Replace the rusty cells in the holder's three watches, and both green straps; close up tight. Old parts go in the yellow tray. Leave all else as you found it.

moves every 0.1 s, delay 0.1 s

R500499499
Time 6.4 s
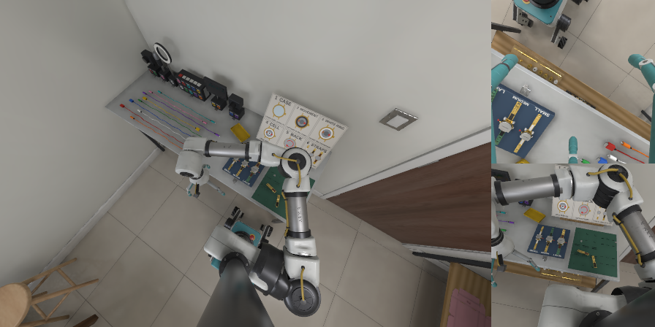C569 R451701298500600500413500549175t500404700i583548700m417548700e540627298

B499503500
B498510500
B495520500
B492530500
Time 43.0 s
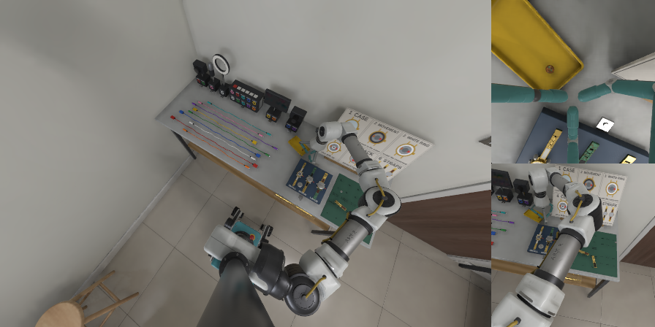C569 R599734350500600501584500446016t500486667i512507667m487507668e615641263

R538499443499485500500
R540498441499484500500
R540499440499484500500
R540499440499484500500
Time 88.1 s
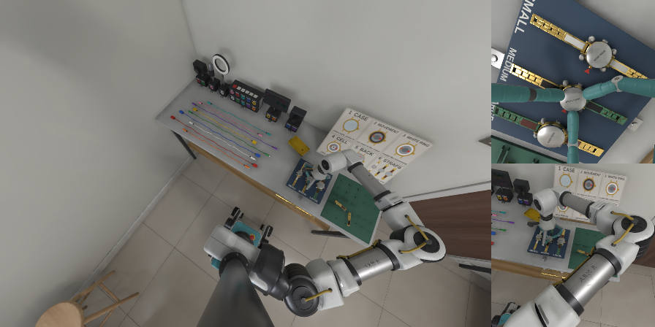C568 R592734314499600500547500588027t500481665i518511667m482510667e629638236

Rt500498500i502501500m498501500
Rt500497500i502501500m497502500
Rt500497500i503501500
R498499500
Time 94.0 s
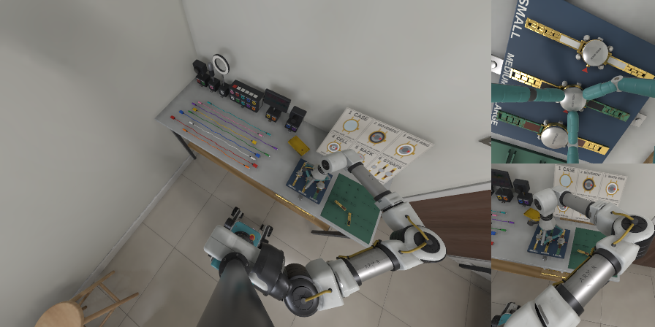C568 R592733314500600500560500580027t500481665i518510667m482510667e629637236

R499500500500500500500t500509496i487493493m513492493
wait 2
R499498500t500511494i485492491m515491491
R499497500i484491491m516490491
R499495500i485492491m515491491
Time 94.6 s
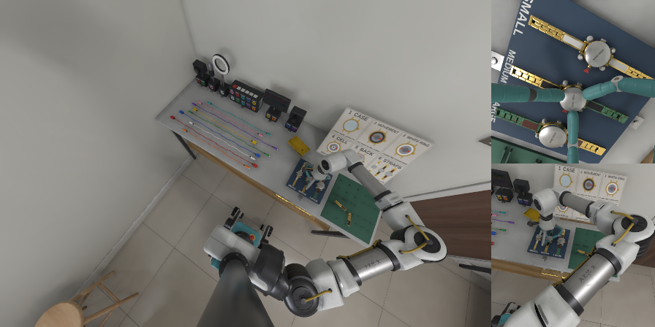C568 R592733314500600500559500580027t500482665i518510667m482510667e629637236

R499493499t500508496i488494494m513492493
R499492499
R498491499
R498493500
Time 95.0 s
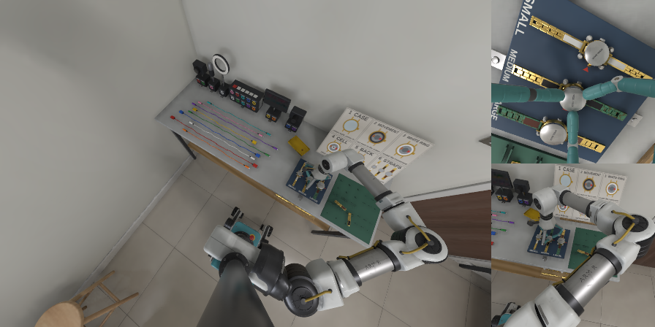C568 R592732314500600500560500580027t500481665i518510667m482510667e629636235

hold
hold
hold
R499499493500515500500
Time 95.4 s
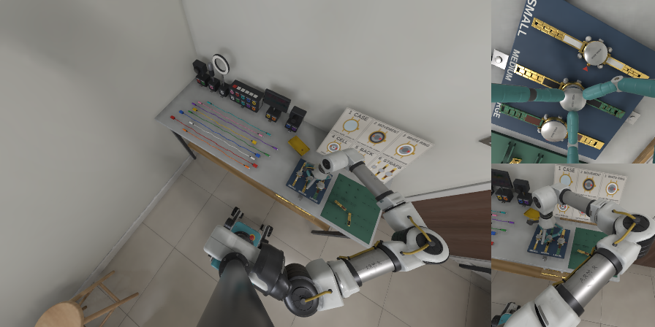C568 R592731314500600500560500580027t500481665i518510667m482510667e629636235

R498499486500531500500
R498499476500543500500
R498499469500546500500t500509495i486493493m514492492e507498474
R498500465500547500500t500511494i485492492m515490491
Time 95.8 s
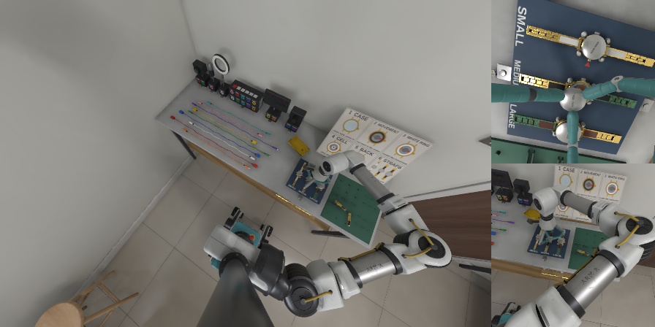C568 R592731307500600500586500550027t500481665i518510667m482510667e630636230

R498503466500547500500t500512493i483491490m517489489
R497507473499544500500t500513493i482491490m518489489
R498509482499539500500
R498510491499526500500
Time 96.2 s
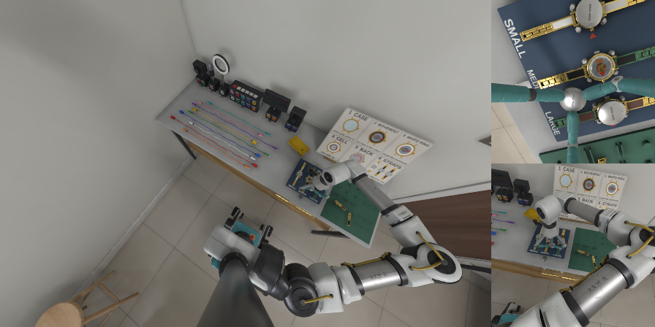C568 R591732299500600500600500507027t500482665i518511667m482510667e632636223

R499508496500514500500
R498506499t500509495i487493493m513492492
Rt500506497i490495496m510494495
R499501500t500502499i497498499m504498499
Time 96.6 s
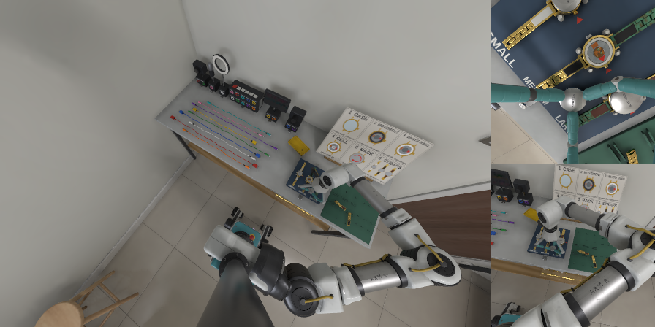C568 R591735297500600500599500489027t500482665i518511667m482510667e632638222

Rt500499500i500501500m500500501
Ri501501500m499501500
Rt500498500i502501500m498501500
Rt500497500i503501500m497502500
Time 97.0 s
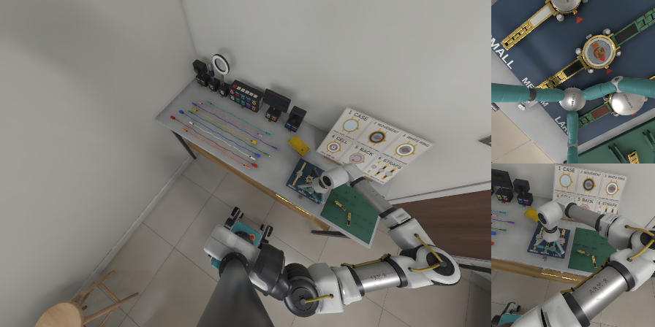C568 R591736297500600500599500489029t500480665i519511667m481510667e632638222

Rt500497500m497502500
Rm497502500
Ri501501500m497502500
Rm496502501
hold
Rm496503501
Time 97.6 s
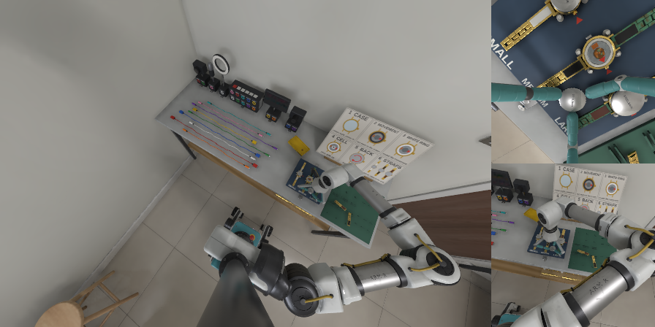C568 R591736297500600500599500489034t500477665i521513667m479511666e633638222

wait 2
R499493501t500503502i496497500m504499501e500494498
R499487504t500508502i491495500m508496501e499494501
R499482515t500502500i496497498m505497498e497492509
R499483525t500509495i488493494m513493494
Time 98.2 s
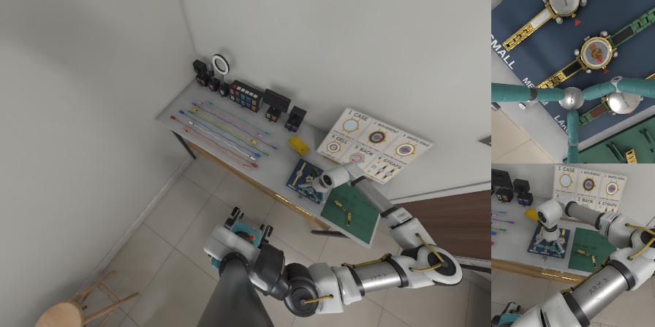C568 R591733299500600500599500489021t500483667i515509667m485508667e632636224

R500486534t500503501i498499501m502499501
R499491536t500504499i496498499m504498499
R499495532t500498503i503502504m497502503
R499497525
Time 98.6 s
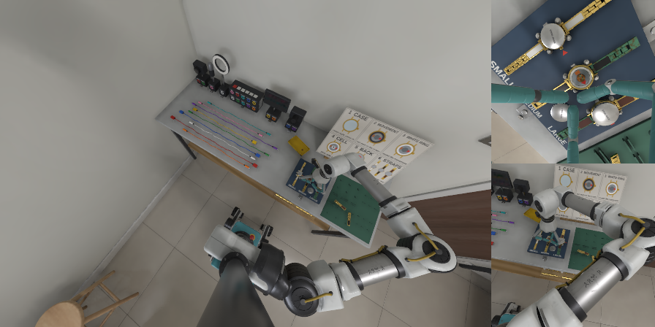C568 R592730311500600500599500489014t500486666i511507666m489506666e630635233

R499498514
hold
hold
R499499500
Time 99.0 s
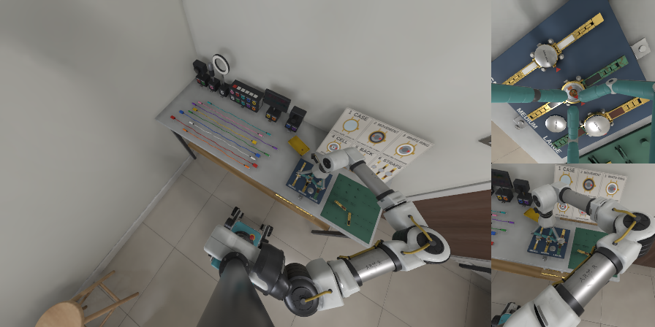C568 R592730314500600500599500489016t500485667i512507668m488507667e629635236

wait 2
R499501500
R499503500
R499508500
R499511499
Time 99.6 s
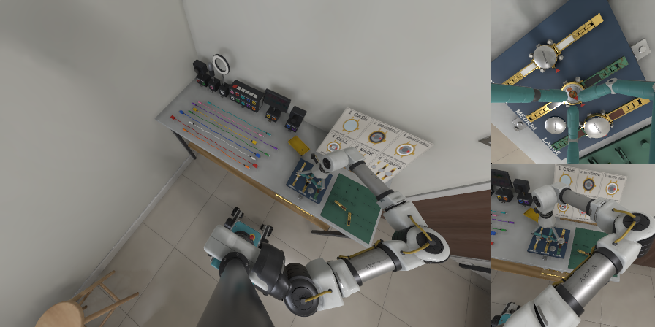C568 R592731314500600500599500489016t500485667i512507668m488507667e629636236

R499511499
R499509499
R499505500
R499503500
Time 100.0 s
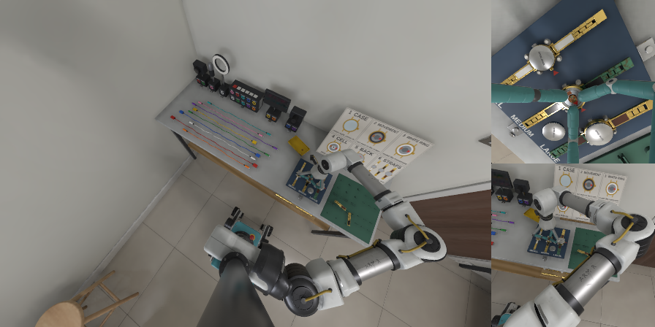C568 R592734314500600500599500489016t500486667i512507668m488507667e629637237

hold
Rt500504501i496497500m504498501
Rt500504501
Rt500499501i496497500m504497500
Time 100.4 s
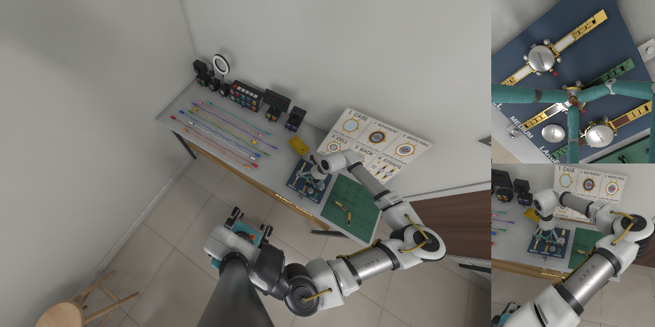C568 R592734314500600500599500489009t500488667i509505668m491505668e629637237

Rt500503498i497498497m503498497
R500500499
R499498499t500505498i496498497m504498497
R500494499t500505498m505498498
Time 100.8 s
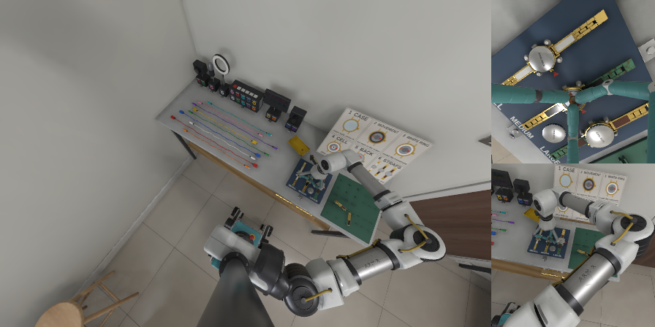C568 R592734314500600500599500489006t500490666i508504666m492505666e629637237

R500491500t500506498i495498498m505497498
R499487500i495497498m505497498e500494498
R498484500t500505498i494497497m506496497e500492497
R498486499t500506497i493496497m507496496
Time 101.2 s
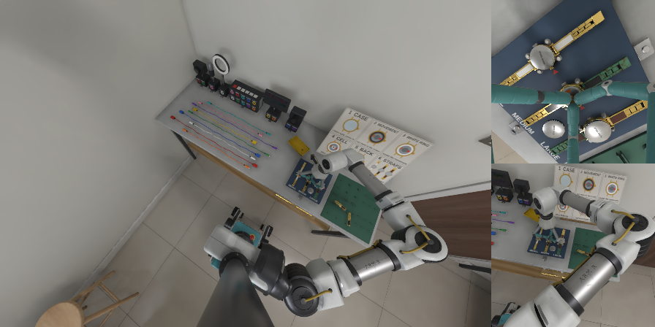C568 R592730314500600500599500489005t500490666i507504666m493504667e629635236

Rt500506496i493496496
Rt500507496i492495495m508495495
R499498500t500508495m509494494
Ri491494494m510494494
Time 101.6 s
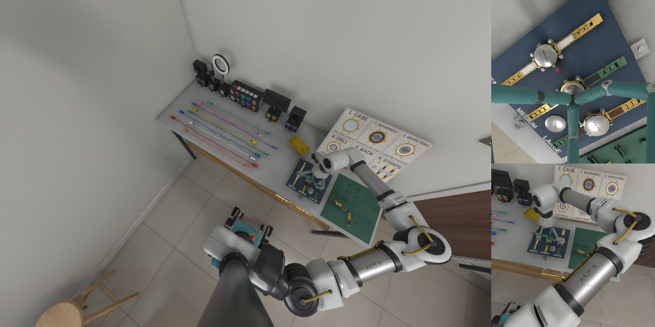C568 R592729314500600500599500489005t500490666i507504666m493504666e629634236

Rt500509495i490494494
R498499501500499500500t500509494i489493493m511493493
R498499507500492500500t500510494
R497499514500484500500
R497499525500478500500
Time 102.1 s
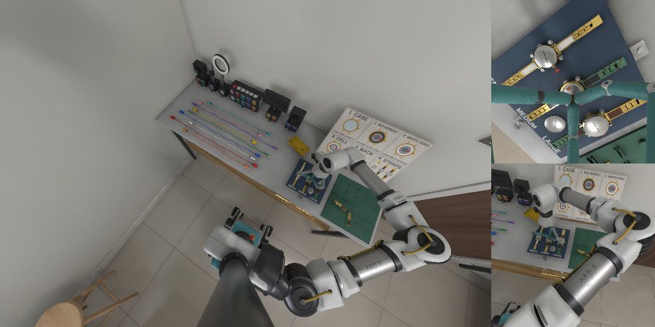C568 R592729315500600500600500494005t500491666i507504666m493504666e628635237

R495499534500475500500
R495498546500475500500
R493498555500475499500
R493499564501475499500e472507552
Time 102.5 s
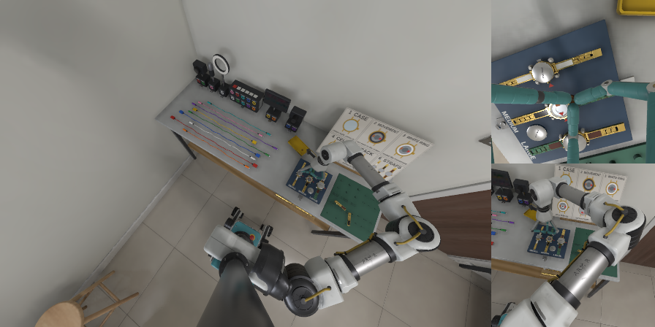C568 R591729327499600499598501522005t500491666i507504666m493504666e623636249

R492499569501475499500
R493499568501475500500
R493500564501474500500
R494503554501474500500
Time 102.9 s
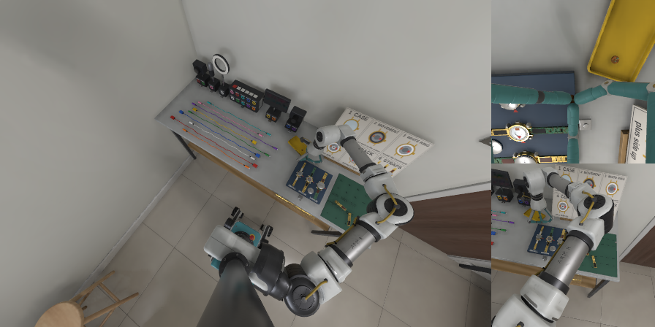C568 R589729352499600499585501552005t500491666i507504666m493504666e611640267

R495506544501474499500
R496510531501475499500
R497511520501476499500
R498509509501483500500
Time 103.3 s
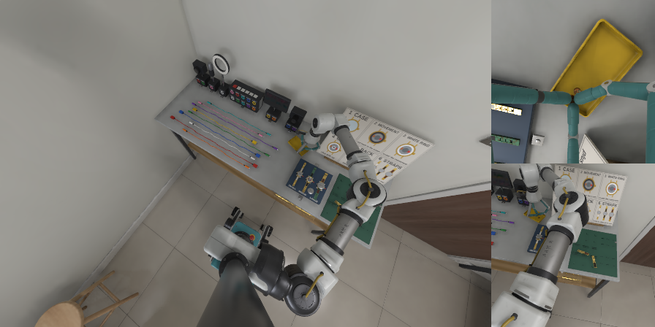C569 R588732363500600499569501572005t500491666i507504666m493504666e602645277

hold
hold
hold
hold
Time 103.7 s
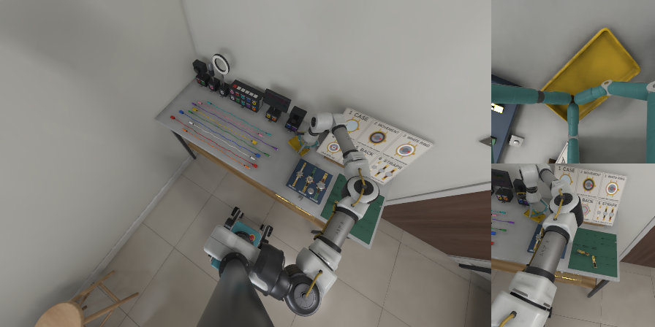C569 R588734365500600500560500580005t500491666i507504666m493504666e601646277

R499505500
R499510500500499499500
R499512500
R499510500
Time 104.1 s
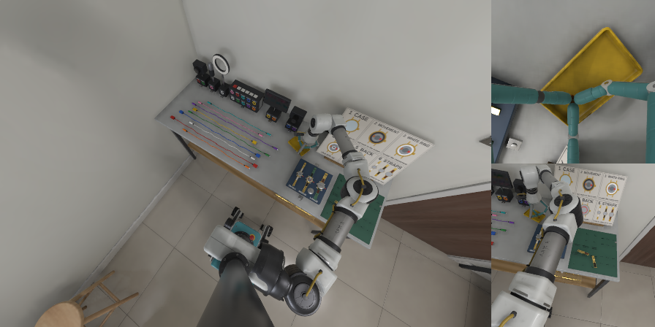C569 R588736365500600500560500580005t500491666i507504666m493504666e601647278

Ri490492493
R499503499t500507495i492494495m508494495
Rt500503499i497498499m503498499
Rt500499500i500501500m499500500
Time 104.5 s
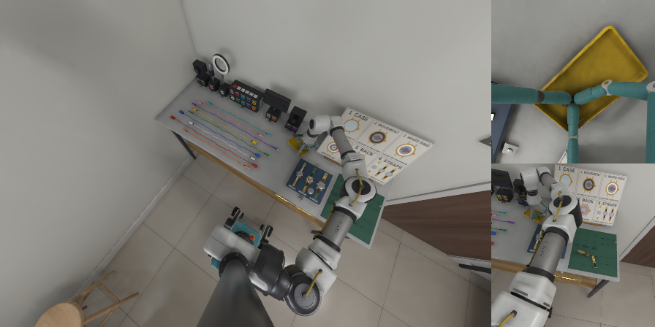C569 R588738365500600500560500580005t500490666i507504666m492504667e601648278

Ri501501500m499501500
Rt500498500i502501500m498501500
Rt500497500i504502500m496502500
Rt500497501i504502501
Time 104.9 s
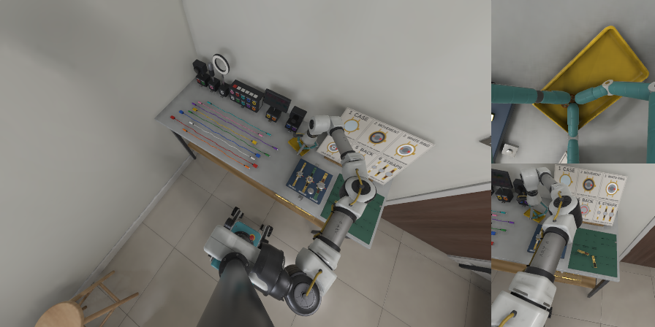C569 R588738365500600500560500580011t500488666i510506666m489506667e601648278

Rm497502501
Rt500499501
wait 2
R501492498500505500500
R503486495500511500500
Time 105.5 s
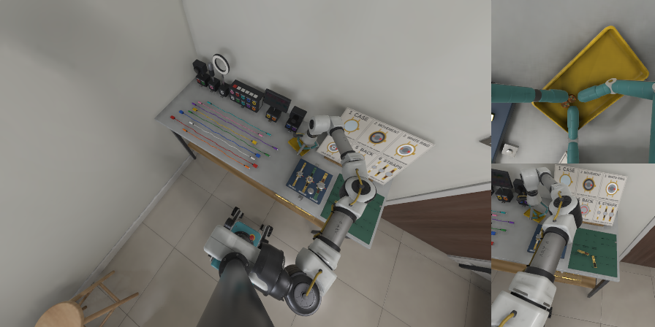C569 R588738365500600500560500580015t500486667i512507667m487507668e601648278

R511481488500516500500
R520482479500518500500
R532486470500519500500
R540491462500520500500e533490464
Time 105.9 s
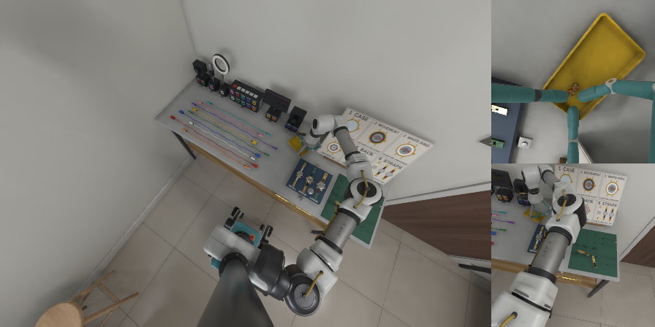C569 R593733361500600500573500568015t500486667i512507667m487507668e607644272

R548494455500520500500e536491457
R553496449500520500500
R557498446500520500500
R558499445500520500500
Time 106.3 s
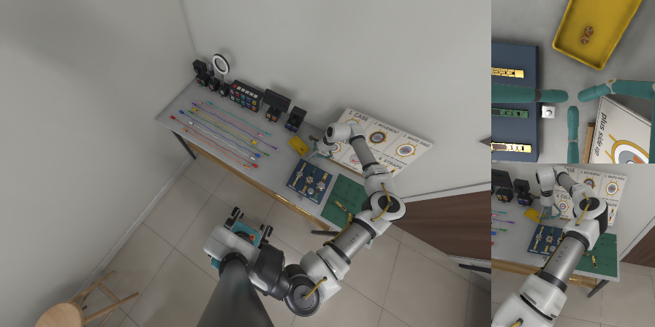C569 R609731346500600500587499550015t500486667i512507667m487507668e620641256

R558499445499520500500
R558499445499520500500
R558498446499520500500e520501449
R558498446500520500500e517500451
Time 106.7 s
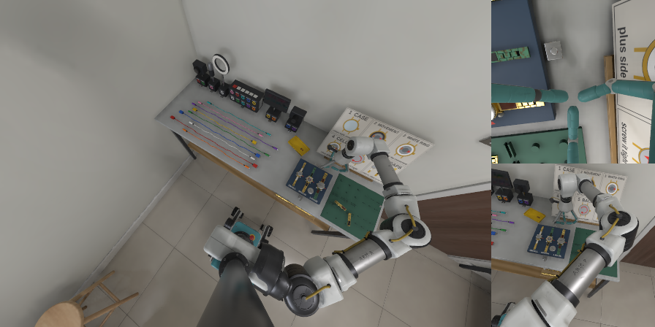C568 R629732328500600500596500528015t500486667i512507667m487507668e628641238

R558498446500519500500e514501452
R558499445500519500500e512504455
R558499445500520500500e509504456
R558498445500520500500
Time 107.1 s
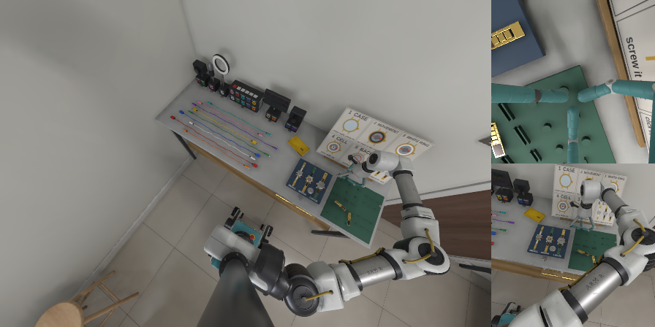C568 R649732311500600500600500506015t500486667i512507667m487507668e633642222

R558497445500520500500
R557498446499520499500
R553499450499520499500
R548499454499520499500
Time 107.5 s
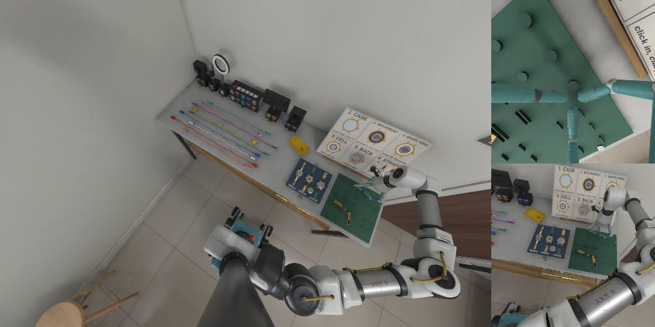C568 R669732293500600500598500482015t500486667i512507667m487507668e634644210

R541498460500520500500
R534499467500520500500
R525502475500519499500
R517504483500518499500
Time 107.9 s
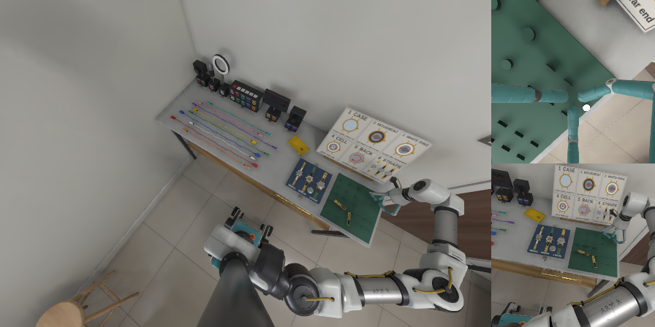C568 R683733280500600500591501457015t500486667i512507667m487507668e634645205

R509503490500513499500
hold
hold
hold
